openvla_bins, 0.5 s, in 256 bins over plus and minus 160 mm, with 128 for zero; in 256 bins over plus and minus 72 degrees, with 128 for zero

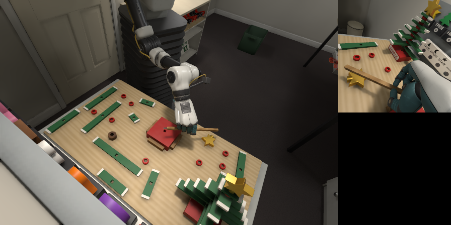R 85 74 667, 9 70 71, 18 69 -70, 0, tips 18 35 106, 19 54 109, 7 45 63, -10 41 57, -22 41 51. Base. Camera 637, 11 -63 -77

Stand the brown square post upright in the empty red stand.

121 121 111 112 104 108 0 129 129 127 127 129 129 128 128 128 128 129 127 127 129 127 128 128 128
